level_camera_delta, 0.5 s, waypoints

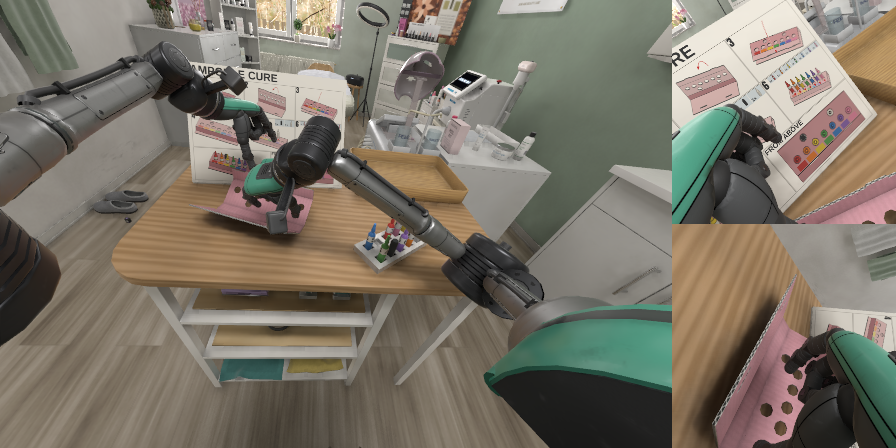R -90 303 388, 14 89 44, -96 1 27, 47, tips 16 4 123, 15 89 124, 6 43 74, -10 40 66, -22 39 60. L -140 235 517, 30 94 16, -28 24 -93, 62, tips 15 5 124, 15 -99 126, 6 -44 74, -10 -40 66, -21 -39 60. Base. Head -30 28. Camera 1199, 8 65 76, 99 -12 0

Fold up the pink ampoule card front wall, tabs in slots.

R498499499502500499502t500500500i501500500m500500499r500501499l500501499 L497500500500499500499t500500500i500501500m500500501r500500499l500500500 B500500500 E505499
